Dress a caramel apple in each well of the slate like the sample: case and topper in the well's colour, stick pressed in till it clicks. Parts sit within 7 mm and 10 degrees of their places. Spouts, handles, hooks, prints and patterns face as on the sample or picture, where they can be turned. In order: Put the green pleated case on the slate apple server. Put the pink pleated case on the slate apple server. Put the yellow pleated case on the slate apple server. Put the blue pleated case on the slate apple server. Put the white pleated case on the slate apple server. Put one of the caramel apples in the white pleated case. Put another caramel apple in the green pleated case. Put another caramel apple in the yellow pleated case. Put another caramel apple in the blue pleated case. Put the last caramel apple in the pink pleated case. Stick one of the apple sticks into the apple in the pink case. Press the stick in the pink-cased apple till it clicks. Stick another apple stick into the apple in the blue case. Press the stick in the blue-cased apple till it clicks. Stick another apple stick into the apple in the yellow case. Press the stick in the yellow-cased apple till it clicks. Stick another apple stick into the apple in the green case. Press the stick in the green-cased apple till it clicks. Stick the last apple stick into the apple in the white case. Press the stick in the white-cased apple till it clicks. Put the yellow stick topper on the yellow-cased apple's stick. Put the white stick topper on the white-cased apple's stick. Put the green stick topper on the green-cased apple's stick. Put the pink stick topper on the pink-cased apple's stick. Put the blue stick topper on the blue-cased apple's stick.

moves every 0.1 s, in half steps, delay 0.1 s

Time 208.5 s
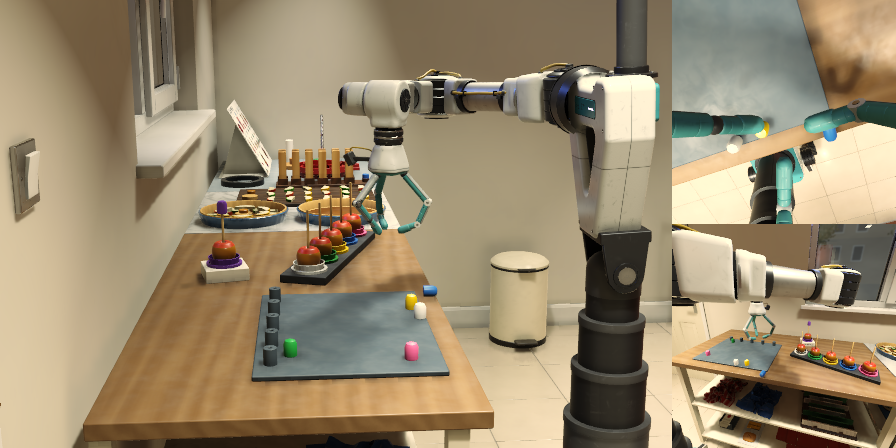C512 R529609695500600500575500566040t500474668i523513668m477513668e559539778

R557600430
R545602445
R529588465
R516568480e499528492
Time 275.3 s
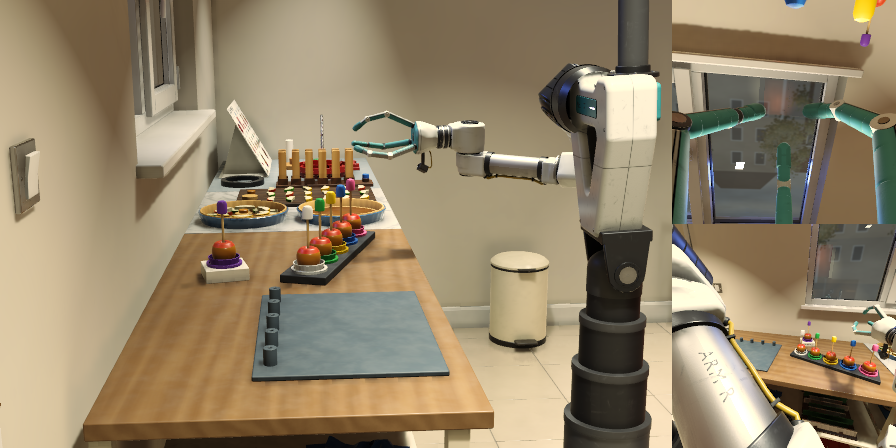C512 R514568819400501491508458410044t500472700i524515700m475514700e661582775

hold
hold
hold
hold
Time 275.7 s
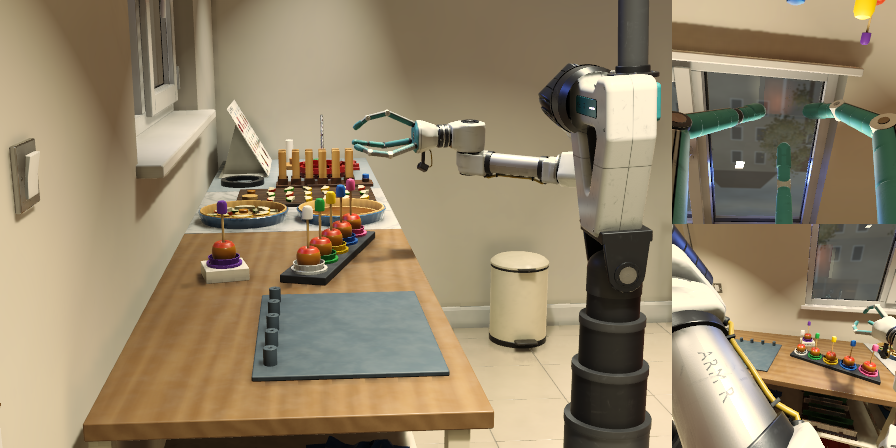C512 R514568819400500491508458410044t500472700i524515700m475514700e661582775

hold
hold
hold
hold
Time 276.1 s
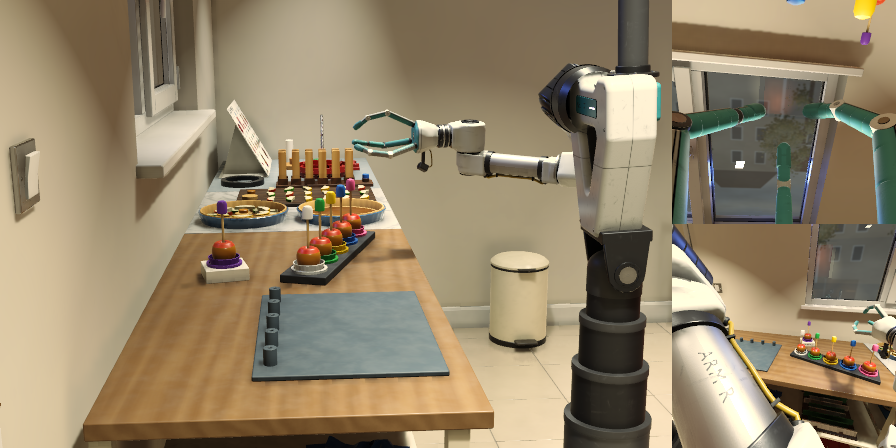C512 R514568819400500491508458410044t500472700i524515700m475514700e661582775

done
